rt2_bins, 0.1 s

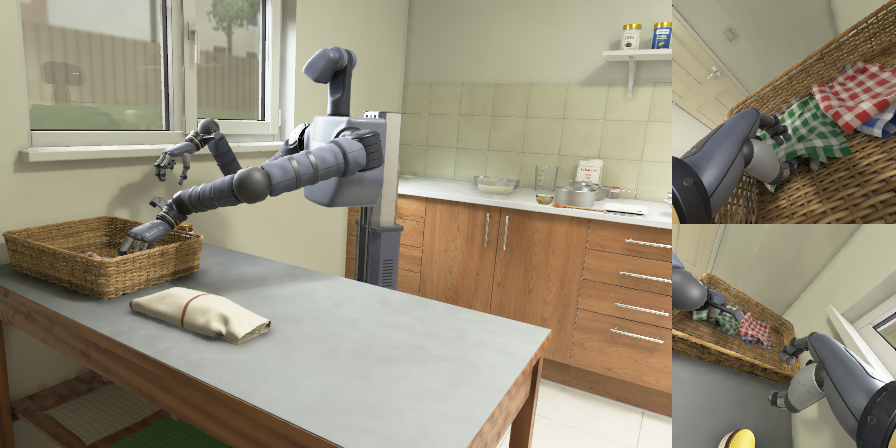R 529 -251 242, 23 10 -97, 90 36 25, 50, tips 15 14 124, 23 79 125, 7 79 125, -10 40 66, -22 39 59. L 666 38 47, 30 4 -95, -79 -56 -27, 30, tips 15 -24 124, 24 -69 125, 6 -70 125, -10 -40 66, -22 -39 60. Base. Camera 702 1490 463, -40 -90 -21, -92 40 4

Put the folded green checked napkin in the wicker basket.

0 128 128 128 128 128 128 122 128 128 128 128 128 128 128 128 128 128 128 128 128 128 128 125 126 128 126 129 128 175 128 128 128 128 128 128 128 128 128 128 128 128 128 128 128 128 128 128
